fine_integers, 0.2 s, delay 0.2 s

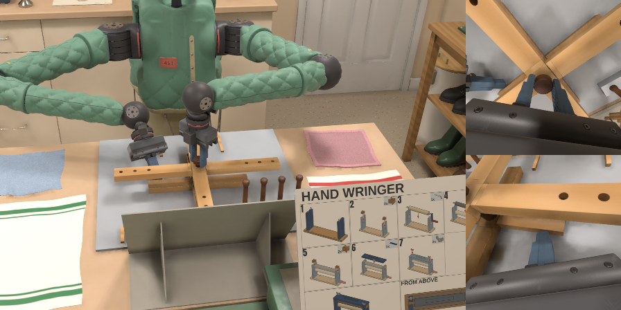R 785 -118 25, 72 27 -64, 36 -93 0, 0. L 822 2 105, 0 0 -100, 78 63 0, 30. Base. Camera 2182 -135 1060, -81 14 -56, 15 99 3
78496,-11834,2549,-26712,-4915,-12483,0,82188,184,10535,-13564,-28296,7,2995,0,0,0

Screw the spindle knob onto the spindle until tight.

78522,-11835,2539,-26710,-4914,-12484,0,82134,179,10481,-13721,-28200,4,3995,-5,4,1
